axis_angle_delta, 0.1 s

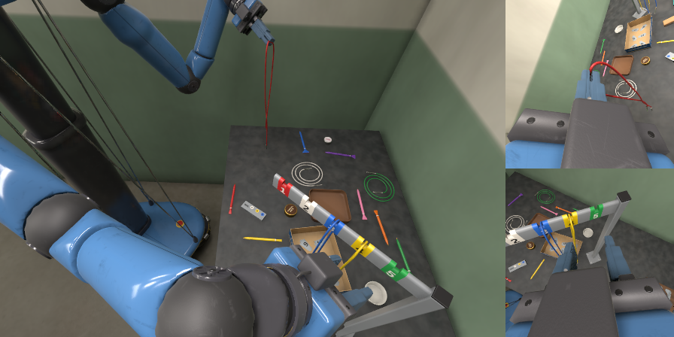R 816 -89 542, 51 61 -61, 85 -48 22, 44. L 416 466 527, 87 -31 -39, -49 -43 -76, 3. Base. Camera 742 -233 913, -28 53 -80, 87 49 3

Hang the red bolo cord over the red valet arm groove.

right position: 0.0 0.0 0.0; rotation: 0.91 0.29 0.28 0.1
left position: 2.3 -3.6 2.0; rotation: -0.76 0.13 -0.63 4.3; gripper: 0.0
base: 0.0 0.0 0.0
